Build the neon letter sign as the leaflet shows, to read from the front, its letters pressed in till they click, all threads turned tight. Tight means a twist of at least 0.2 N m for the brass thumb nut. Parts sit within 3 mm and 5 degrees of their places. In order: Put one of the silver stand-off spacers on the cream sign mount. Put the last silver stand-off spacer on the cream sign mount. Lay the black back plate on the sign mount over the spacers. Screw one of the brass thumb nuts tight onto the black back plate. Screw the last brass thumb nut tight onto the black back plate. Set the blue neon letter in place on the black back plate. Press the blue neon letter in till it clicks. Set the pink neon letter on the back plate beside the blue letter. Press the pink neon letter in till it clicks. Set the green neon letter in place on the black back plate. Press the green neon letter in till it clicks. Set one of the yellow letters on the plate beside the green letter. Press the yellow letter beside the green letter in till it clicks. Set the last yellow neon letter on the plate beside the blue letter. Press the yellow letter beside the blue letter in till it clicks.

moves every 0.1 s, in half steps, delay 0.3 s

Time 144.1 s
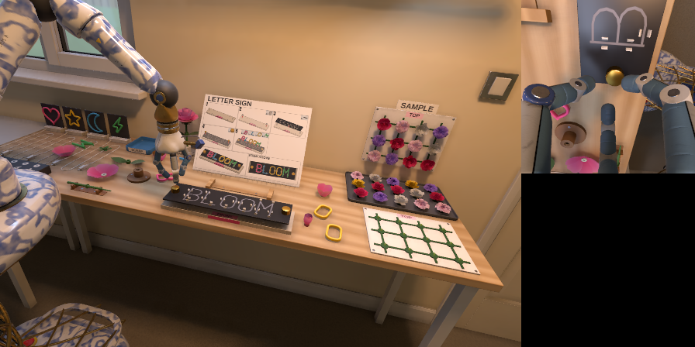C530 R440616445505600503444505417034t500475647i522513646m479512646e374503437

R491490533499422466500
R491492533498422464500
R493494532495420464500
R494496529489420465500
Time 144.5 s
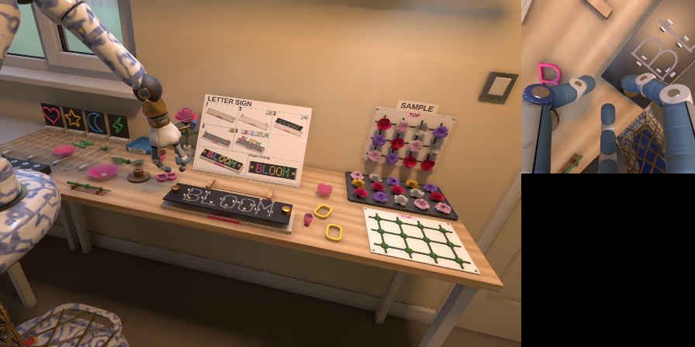C530 R440612452522597514503514401034t500475647i522513646m479512646e371495427

R495496531484420465500
R494498534481420467500
R494498534477420467500
R494498534473420469500
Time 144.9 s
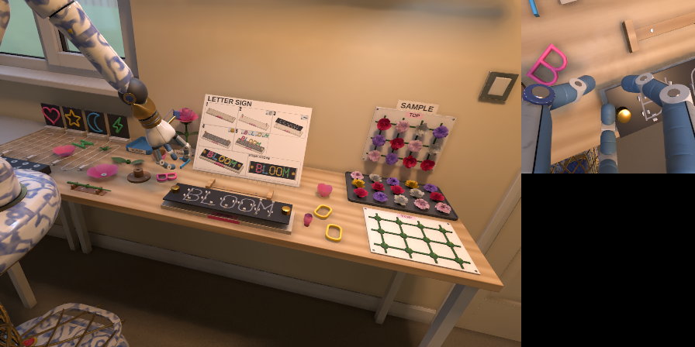C530 R438611459534590526561500420034t500475647i522513646m479512646e372491417

R494498534470418471500
R496500533468418472500
R494500534470420471500
R494500534470420471500
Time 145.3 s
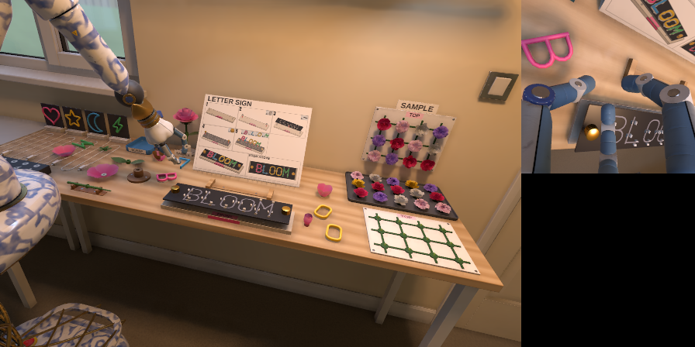C530 R437611467537587532591471472034t500475647i522513646m479512646e376491414

R496500533469420470500
R497500534469420470500
R497498534470422471500
R496500533468422477500
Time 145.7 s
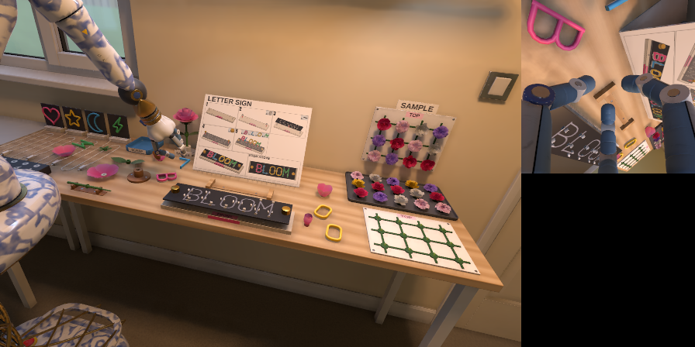C530 R436611473536587534584454529034t500475647i522513646m479512646e377492417

R497500534466420481500
R498500536463420484500
R497500534462422490500
R497500534464422493500
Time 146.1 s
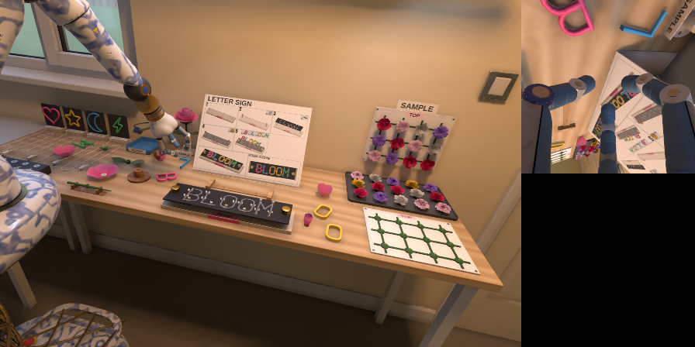C530 R435611482532588534532456584034t500475647i522513646m479512646e379494419

R498500536464422498500
R497502539466422501500
R496504541468422505500
R496506541472422507500
